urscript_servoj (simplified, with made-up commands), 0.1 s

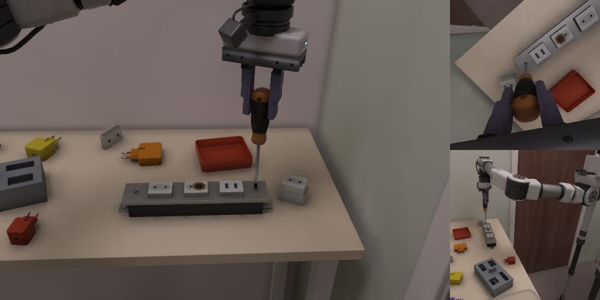R joints -27 94 81 88 86 99 122, 772 -165 195, -1 0 -100, 7 100 0, 28. Torso joints 551. Base. Camera 208 -280 474, 81 24 -53, 30 -95 2
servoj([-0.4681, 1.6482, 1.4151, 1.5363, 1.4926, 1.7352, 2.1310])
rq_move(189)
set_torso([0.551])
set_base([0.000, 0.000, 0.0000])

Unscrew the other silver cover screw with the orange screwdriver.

servoj([-0.4662, 1.6489, 1.4222, 1.5361, 1.4885, 1.7165, 1.5886])
rq_move(212)
set_base([0.000, 0.000, 0.0001])
